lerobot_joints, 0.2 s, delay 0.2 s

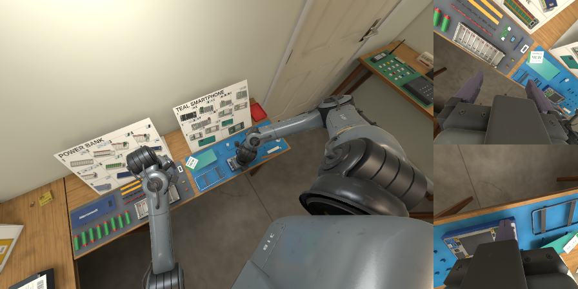R joints 6 63 -55 109 -44 -34 -50, 258 -303 38, 6 13 -99, 42 90 14, 0. L joints 24 -8 -41 89 25 -114 18, 462 -30 241, 0 0 -100, 0 -100 0, 94. Torso joints 594. Base. Head -52 66. Camera 197 -47 902, 25 -32 -91, -79 -62 0
{"right_j1.pos": 6.1, "right_j2.pos": 63.2, "right_j3.pos": -55.0, "right_j4.pos": 108.8, "right_j5.pos": -44.1, "right_j6.pos": -33.7, "right_j7.pos": -49.6, "right_grip.pos": 0, "left_j1.pos": 23.8, "left_j2.pos": -7.7, "left_j3.pos": -41.0, "left_j4.pos": 89.4, "left_j5.pos": 24.6, "left_j6.pos": -114.5, "left_j7.pos": 18.1, "left_grip.pos": 100, "t1.pos": 593.8, "forward.pos": 0.0, "left.pos": 0.0, "turn_left.pos": 0.0, "pan.pos": -51.9, "tilt.pos": 66.0}

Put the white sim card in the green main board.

{"right_j1.pos": 6.1, "right_j2.pos": 63.3, "right_j3.pos": -54.9, "right_j4.pos": 108.7, "right_j5.pos": -44.1, "right_j6.pos": -33.4, "right_j7.pos": -49.7, "right_grip.pos": 16, "left_j1.pos": 23.8, "left_j2.pos": -7.7, "left_j3.pos": -41.0, "left_j4.pos": 89.4, "left_j5.pos": 24.6, "left_j6.pos": -114.5, "left_j7.pos": 18.1, "left_grip.pos": 100, "t1.pos": 593.8, "forward.pos": 0.0, "left.pos": -0.1, "turn_left.pos": 0.0, "pan.pos": -51.9, "tilt.pos": 66.0}
